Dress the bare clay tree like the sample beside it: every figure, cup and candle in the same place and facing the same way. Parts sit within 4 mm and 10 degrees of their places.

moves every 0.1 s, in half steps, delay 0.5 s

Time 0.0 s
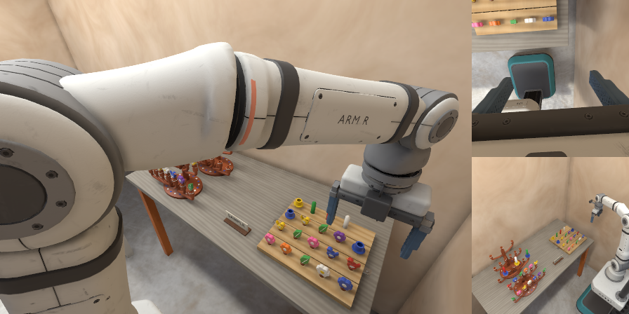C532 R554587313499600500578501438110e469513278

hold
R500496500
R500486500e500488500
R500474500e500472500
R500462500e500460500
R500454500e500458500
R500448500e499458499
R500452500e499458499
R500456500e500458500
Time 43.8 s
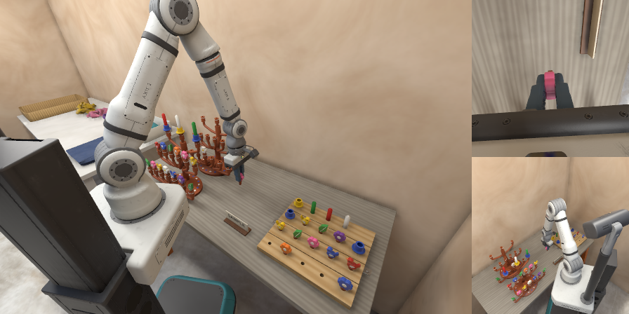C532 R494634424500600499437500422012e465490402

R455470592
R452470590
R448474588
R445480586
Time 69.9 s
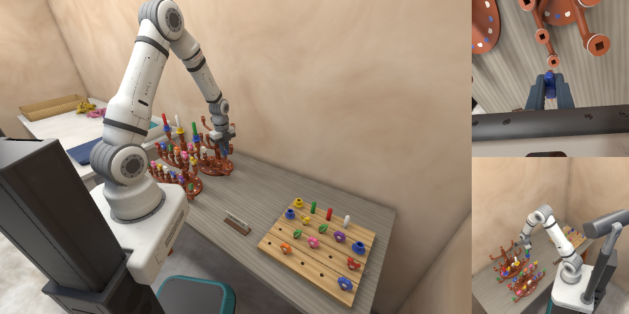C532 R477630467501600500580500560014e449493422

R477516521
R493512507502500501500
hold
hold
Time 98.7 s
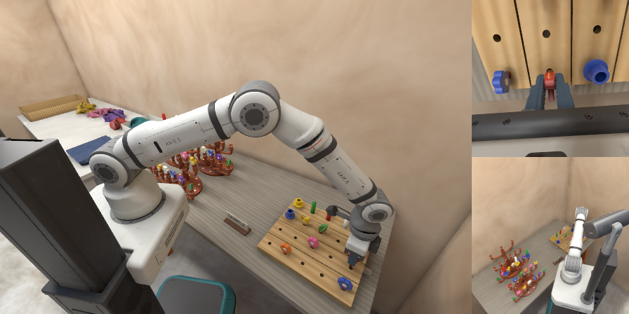C532 R577657344500600500563500577014e508535355

R437480583
R436480582
R436480582
R434480581
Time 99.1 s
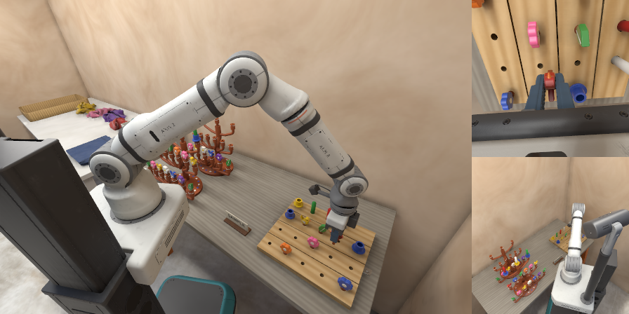C532 R567649360501600500563500577014e503521364

R432480580
R431478579
R431478579
R431480579502498501500
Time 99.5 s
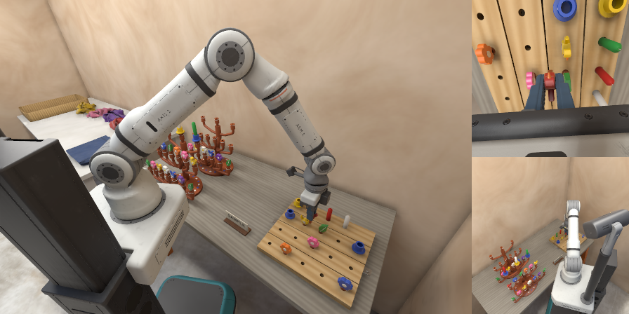C532 R553644378500600499563500577014e496511374

R432480580
R432480580
R434480581
R434480581
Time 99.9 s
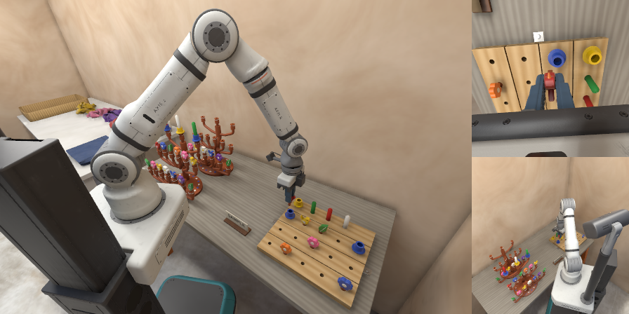C532 R538640396501600499563500577014e488502385

R434480581
R434480581
R434480581
R434480581
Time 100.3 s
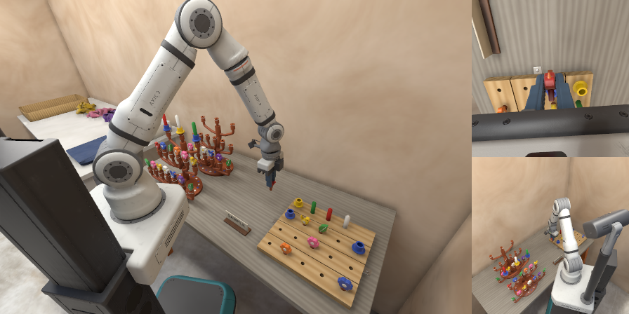C532 R523635413501600500563500578014e478496395

R434480581
R434480581
R434478581
R434478581
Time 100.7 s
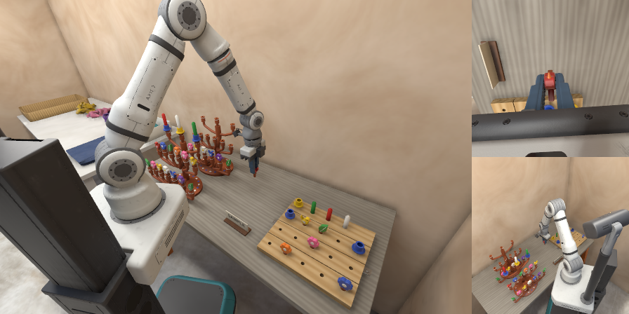C532 R508631431501600499563500578014e467492404

R433480578
R435480580
R434478581502498501500
R432478580
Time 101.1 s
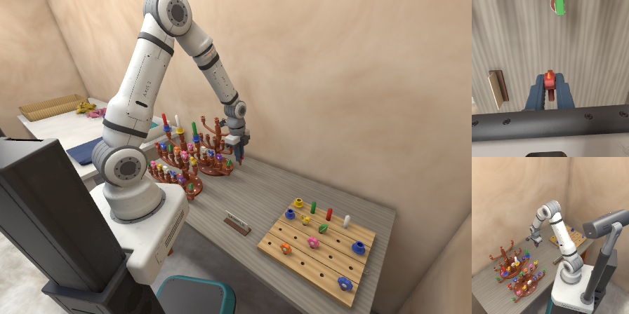C532 R494627449501600499563500578014e457490411

R432478577
R433478578501500503500
R432478580
R434478581
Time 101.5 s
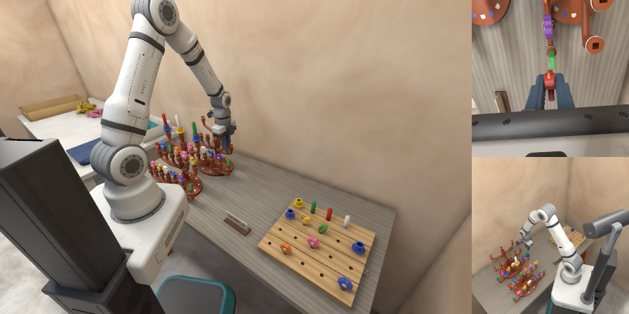C532 R479622466501600499563500578014e448489418

R434480581
R434482581
R434482581
R434484581
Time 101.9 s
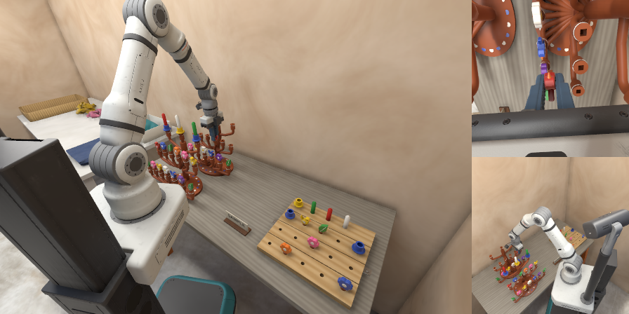C532 R464617484500600499562500578014e439490424

R437488581
R442496577
R447502568
R464510546
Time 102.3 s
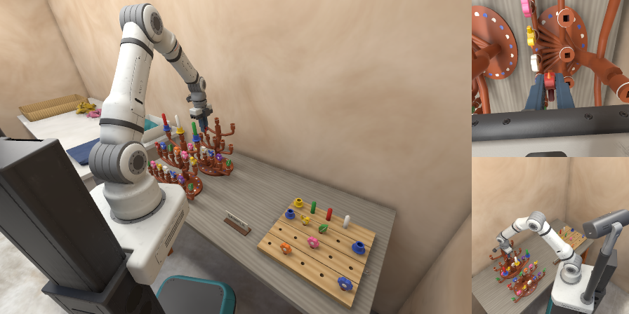C532 R449613502500600499562500578014e432494432

R482516521
R494512506
hold
R500500500
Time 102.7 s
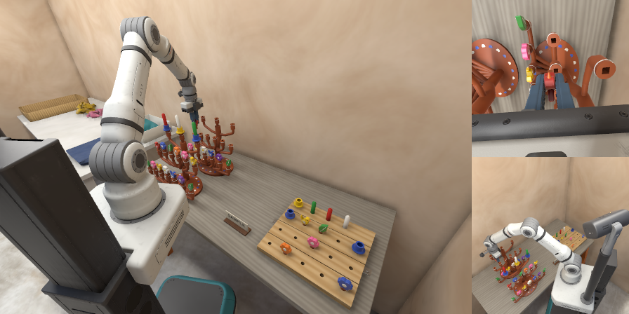C532 R435611519500600499562501578014e426501441

hold
hold
R501510498
R501522498
